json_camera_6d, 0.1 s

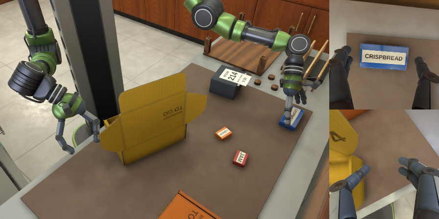R -240 99 773, 31 93 18, -87 36 -33, 59, tips 0 -39 145, 12 37 147, -12 37 147. L 487 6 980, 29 83 47, -62 54 -57, 126, tips 0 75 145, 12 -74 147, -12 -74 146. Base. Camera 733, 0 -73 -68
{"right": {"position": [-0.240, 0.099, 0.773], "rotation": [0.370, 0.052, -0.928, -0.874, 0.357, -0.328], "gripper": 0.059, "thumb": [0.000, -0.039, 0.145], "index": [0.012, 0.037, 0.147], "middle": [-0.012, 0.037, 0.147]}, "left": {"position": [0.487, 0.006, 0.980], "rotation": [0.726, 0.122, -0.677, -0.622, 0.538, -0.569], "gripper": 0.126, "thumb": [0.000, 0.075, 0.145], "index": [0.012, -0.074, 0.147], "middle": [-0.012, -0.074, 0.146]}, "base": [0.000, 0.000, 0.000]}

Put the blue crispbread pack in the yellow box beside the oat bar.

{"right": {"position": [-0.240, 0.100, 0.773], "rotation": [0.370, 0.052, -0.928, -0.874, 0.357, -0.328], "gripper": 0.060, "thumb": [0.000, -0.039, 0.145], "index": [0.012, 0.038, 0.147], "middle": [-0.012, 0.038, 0.147]}, "left": {"position": [0.486, 0.023, 0.996], "rotation": [0.726, 0.122, -0.677, -0.621, 0.538, -0.570], "gripper": 0.126, "thumb": [0.000, 0.075, 0.145], "index": [0.012, -0.074, 0.146], "middle": [-0.012, -0.074, 0.146]}, "base": [0.000, 0.000, 0.000]}
